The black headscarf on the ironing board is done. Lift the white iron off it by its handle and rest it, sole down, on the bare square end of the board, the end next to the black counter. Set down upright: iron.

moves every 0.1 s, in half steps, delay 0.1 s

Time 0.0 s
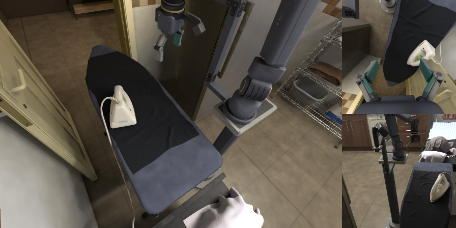C553 R504575373498600508444506418096e579509365

hold
Re498498485
Re496494465
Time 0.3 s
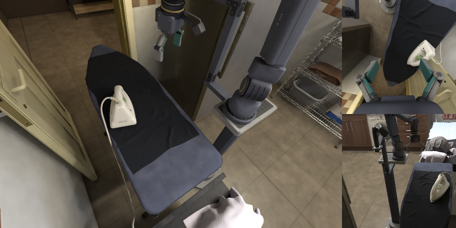C553 R504575373498600508444506417096e579509363

Re496496461
Re495496468
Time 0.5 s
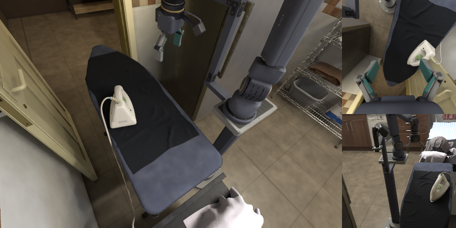C553 R504575373498600508444506418096e579508361

Re496498477
hold
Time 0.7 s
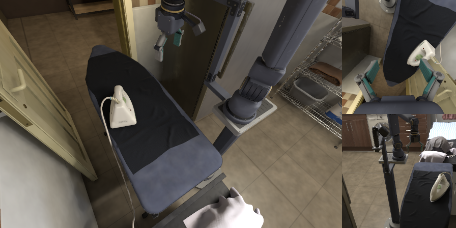C553 R504575373498600508444506417096e578508356

Re497500488
hold
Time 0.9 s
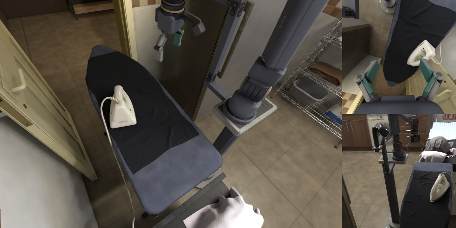C553 R504575373498600508444506417096e578508355

hold
Re498500492
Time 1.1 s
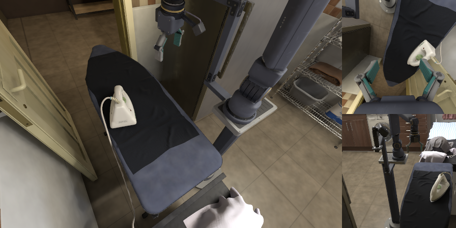C553 R504575373498600508444506417096e578508355

hold
hold
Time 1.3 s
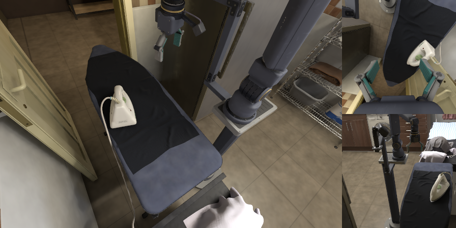C553 R504575373498600508444506418096e577508354

hold
Re499500494
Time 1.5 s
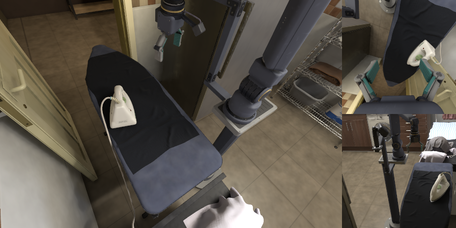C553 R504575373498600508444506417096e577508354

hold
hold
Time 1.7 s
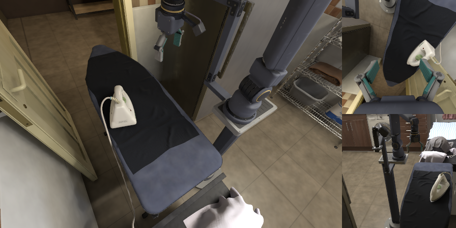C553 R504575373498600509444506418096e577508353

hold
hold
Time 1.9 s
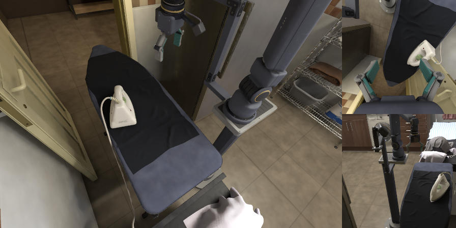C553 R504575373498600508444506417096e577508353

R481512499497506502500
R461524500492512507500e465502499
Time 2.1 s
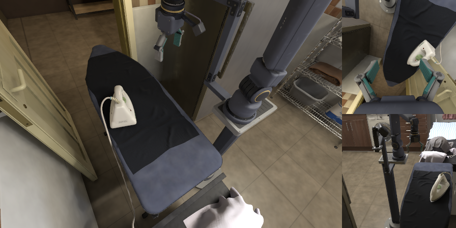C553 R502576373498600507442505418096e576508352

R447534500487518510500e457506509
R433542504480524514500
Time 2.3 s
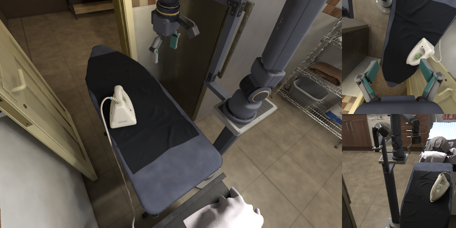C553 R498579373496600504438501421096e572508352

R429544502478526515500
R440538500480526514500
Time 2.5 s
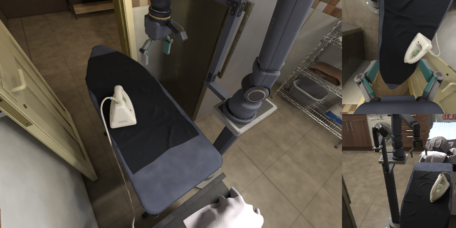C553 R491583373492600498432493427096e568509354

R446532499479526512500
R449532499480524509500
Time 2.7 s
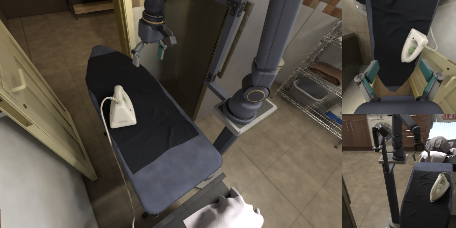C553 R484588373486598490425482437096e560511357

R448532498480524509500
R448534498478524510500
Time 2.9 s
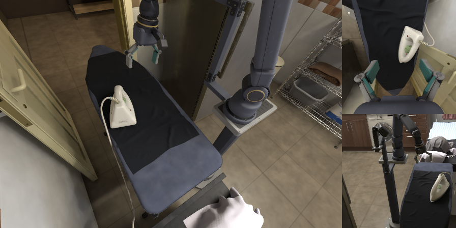C553 R479590373483597485421477443096e558512358

R448536498477522509500
R445538497479522508500
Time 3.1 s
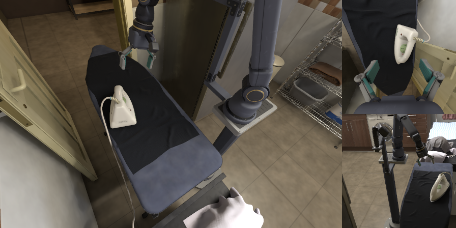C553 R474594373478595479417470453096e553513360

R444544495478522506500
R445548493478520506500e449530516
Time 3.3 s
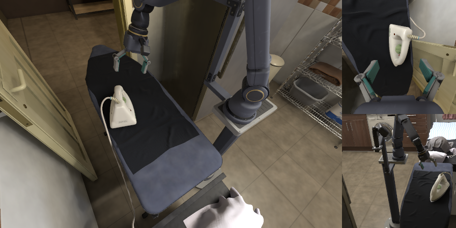C553 R466600372473592471414464465096e545518364

R458544492484514505500
R473536490492508502500
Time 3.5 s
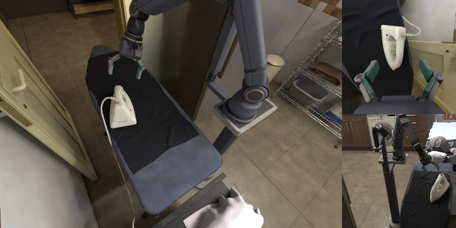C553 R461605371470589467412460473096e540521365

R487520494497504502500
R496506498
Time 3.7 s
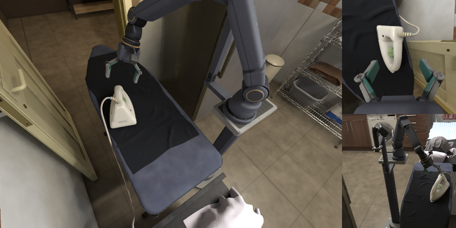C553 R459608370469589466412459475096e538522365

hold
hold
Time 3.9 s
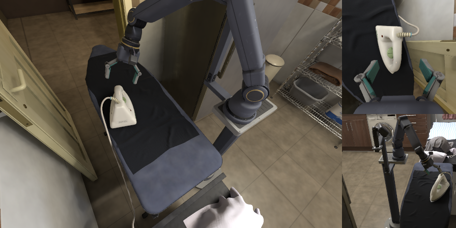C553 R459608370468589466412459475096e538522366

R496522493500500500462
R489546485
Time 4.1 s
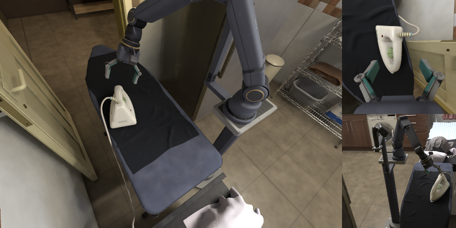C553 R459610370468589466412459475096e537523366

R484564479500502500500
R480570477
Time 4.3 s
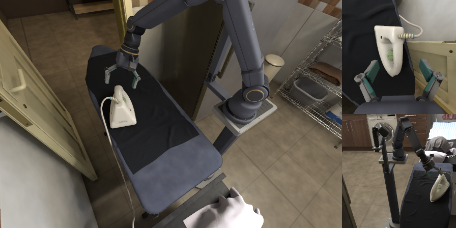C553 R457615368468589466412459476094e536524366

R481560479
R487540485
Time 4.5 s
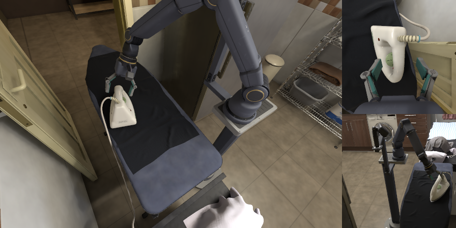C553 R455624365468589466412459476074e530529367

R493518492
hold
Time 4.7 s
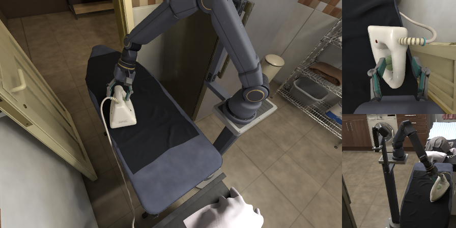C553 R454626364468589466412459476061e529530367

R500500500
hold
R500500500500500500460
R500500500500500500460
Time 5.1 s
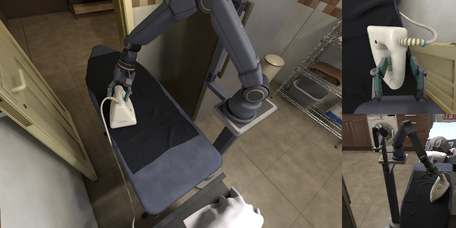C553 R454626364468589466412459476058e528530367

R500500500500500500460
hold
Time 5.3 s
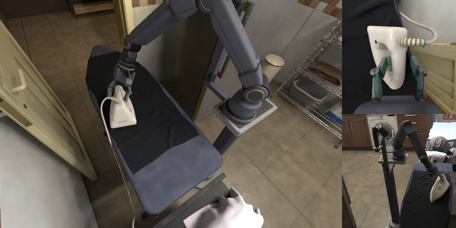C553 R454626364468589466412459476053e528530367

R500500500500500500460
R500500500500500500460
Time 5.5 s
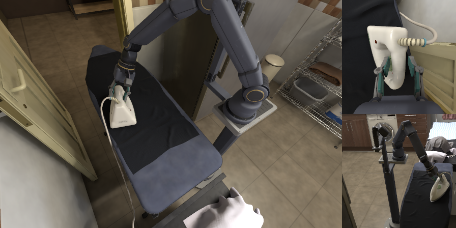C553 R454626364468589466412459476037e528530367

R500500500500500500462
hold
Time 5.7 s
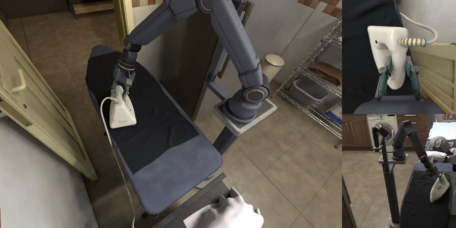C553 R454627364468589466412459476031e528530367

hold
hold
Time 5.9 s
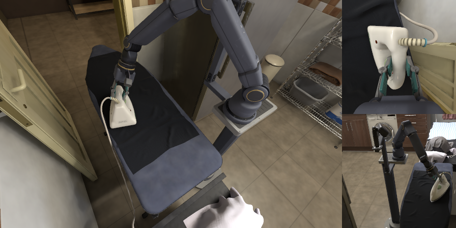C553 R454627364468589466412459476031e528530367

hold
hold
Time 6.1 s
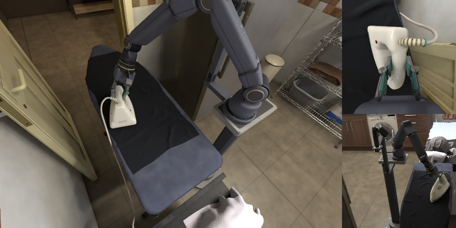C553 R454627364468589466412459476031e528530367

R500482500
R504464495
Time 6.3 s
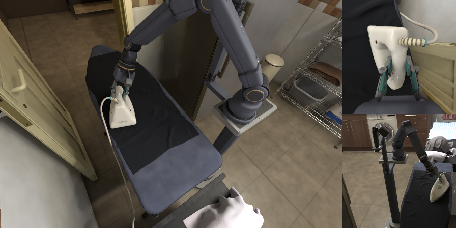C553 R454626364468589466412459476030e528530367

R517444481500506500500
R536434466501514497500
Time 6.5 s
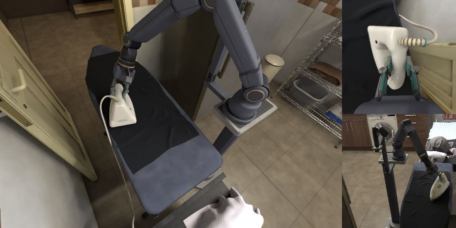C553 R455622363468589467412460476030e530528366

R551450448501524495500
R562476435501530495500
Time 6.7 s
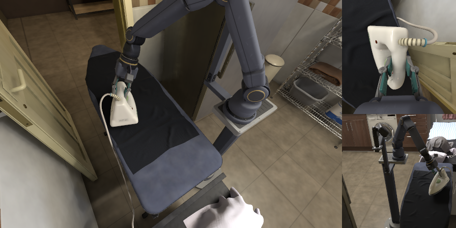C553 R459615359467590470410461483030e536523362

R563492434501534495500
R560496440500534496500
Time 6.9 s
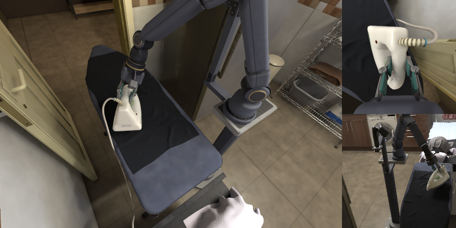C553 R467615351465591476407463494030e543518356

R555498443500534496500
R553498444500536496500
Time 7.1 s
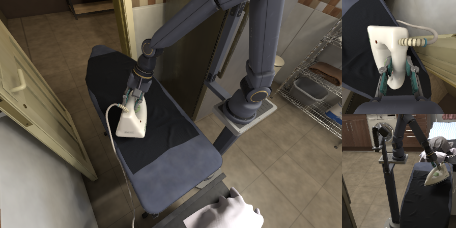C553 R474615343463591483407464510030e551514349

R552498447501536497500
R551498448499536498500
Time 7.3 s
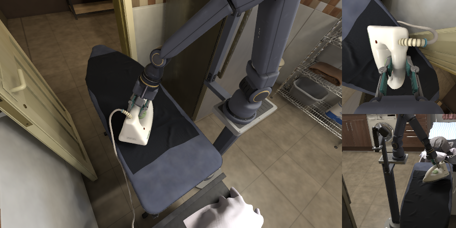C553 R480615337462592490409465523030e556512344

R550496446497536499500
R550498446498534501500
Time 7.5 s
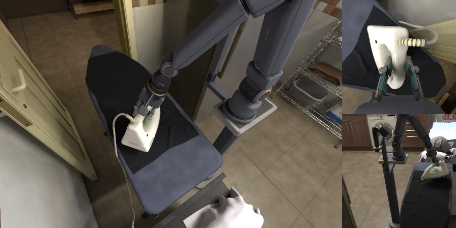C553 R484616333461592494412465532030e559511342

R550498446500534500500
R551498445498534501500
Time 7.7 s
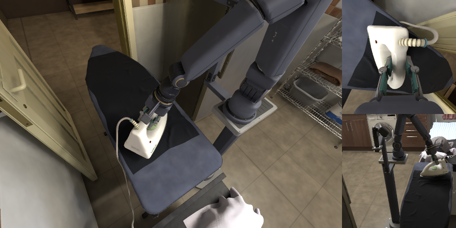C553 R490616327460592499417464543030e563511338

R555498443498534504500
R558500441499536505500
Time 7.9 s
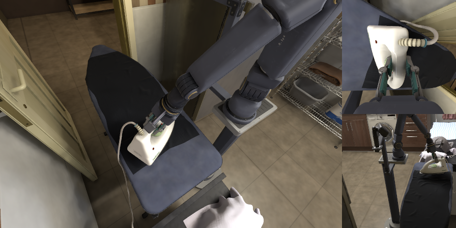C553 R497616320459591506426463556030e570511331

R562498435499536505500e540506461
R566500430499534505500e533506469
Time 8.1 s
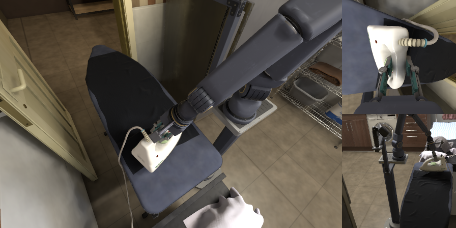C553 R502616315459590511433462564030e573511328

R567504429500528507500e524506477
R565508433499520505500e513506479
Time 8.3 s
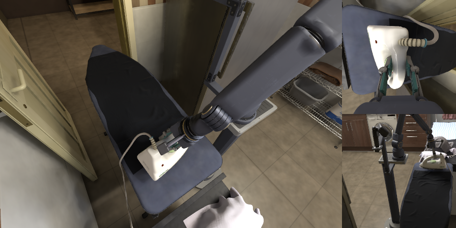C553 R509617307458589517443460572030e577512324

R549514449497512502500e503506482
R530518469e494506482
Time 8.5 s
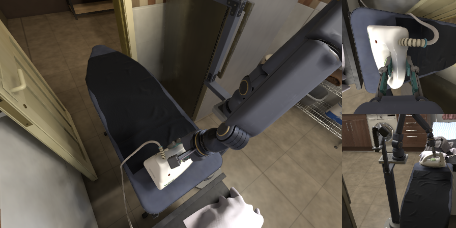C553 R516619299458589520449459576030e579514320

R514512485e494504490
Re496502498
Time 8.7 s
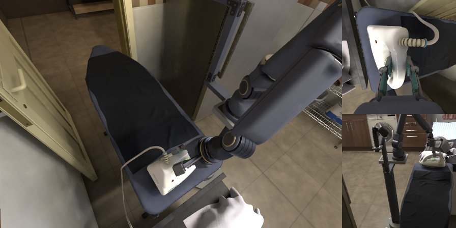C553 R518621297458589520449459576030e579514318

R502496499
hold
hold
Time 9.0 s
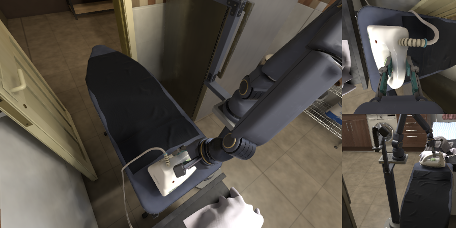C553 R518622297458589519449460576030e579514318

hold
hold
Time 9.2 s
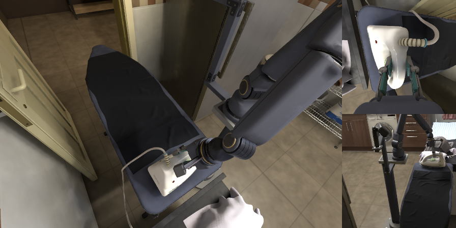C553 R518622297458589519449460576030e579514318

hold
R506508499499500503500e494504494
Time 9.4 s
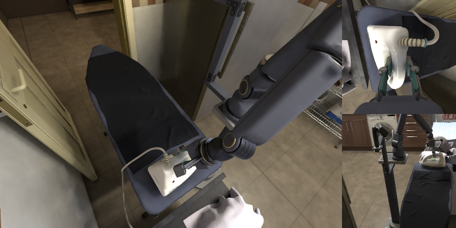C553 R518622297458589519449460576030e579514318

R508520498e489508485
R506520499e488508484
